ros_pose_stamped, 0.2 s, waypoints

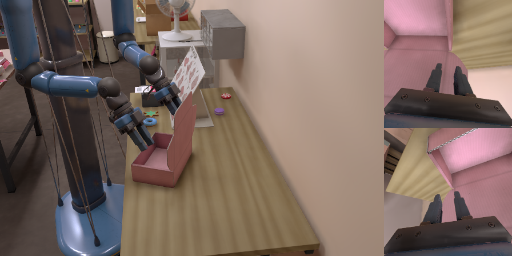R 478 -101 920, 59 10 -80, -18 98 0, 30. L 438 128 927, 59 11 -80, -18 98 1, 30. Base. Camera 1249 -802 1569, -55 67 -50, 78 63 -1
right_pose: {position: {x: 0.4779, y: -0.1009, z: 0.9197}, orientation: {x: -0.086, y: 0.946, z: 0.026, w: 0.313}}
right_gripper: {position: 0.0296}
left_pose: {position: {x: 0.4379, y: 0.1284, z: 0.9265}, orientation: {x: -0.083, y: 0.945, z: 0.031, w: 0.315}}
left_gripper: {position: 0.0296}
base: {forward: 0.0000, left: 0.0000, turn_left: 0.000}

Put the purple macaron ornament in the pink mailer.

right_pose: {position: {x: 0.4789, y: -0.0981, z: 0.9197}, orientation: {x: -0.086, y: 0.946, z: 0.025, w: 0.312}}
left_pose: {position: {x: 0.4388, y: 0.1312, z: 0.9255}, orientation: {x: -0.084, y: 0.945, z: 0.029, w: 0.315}}
base: {forward: 0.0001, left: 0.0011, turn_left: 0.000}
